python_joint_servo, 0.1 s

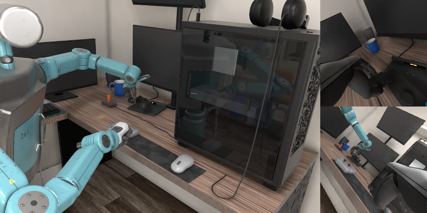R joints 74 37 -77 118 -142 26 -152, 492 55 105, 24 54 -81, 33 74 59, 0, tips 21 44 81, 17 47 124, 6 44 74. L joints 111 75 -107 92 57 -103 147, 479 598 79, 19 18 -97, 58 -82 -4, 33, tips 15 -21 124, 21 -69 125, 4 -69 125. Torso joints 168. Camera 575 -824 602, 4 93 -37, 100 -3 4
right.servo_j([1.285, 0.640, -1.337, 2.066, -2.472, 0.447, -2.660])
right.gripper.move(0.000)
right.move_thumb(0.021, 0.044, 0.081)
right.move_index(0.017, 0.047, 0.124)
right.move_middle(0.006, 0.044, 0.074)
left.servo_j([1.938, 1.301, -1.873, 1.614, 0.994, -1.790, 2.570])
left.gripper.move(0.033)
left.move_thumb(0.015, -0.021, 0.124)
left.move_index(0.021, -0.069, 0.125)
left.move_middle(0.004, -0.069, 0.125)
torso.move(0.168)

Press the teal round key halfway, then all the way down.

right.servo_j([1.284, 0.641, -1.337, 2.068, -2.473, 0.446, -2.660])
right.move_index(0.017, 0.047, 0.125)
right.move_middle(0.006, 0.043, 0.075)
left.servo_j([1.882, 1.201, -1.843, 1.401, 1.087, -1.816, 2.684])
left.gripper.move(0.019)
left.move_thumb(0.018, -0.054, 0.113)
left.move_index(0.021, -0.048, 0.119)
left.move_middle(0.005, -0.058, 0.121)
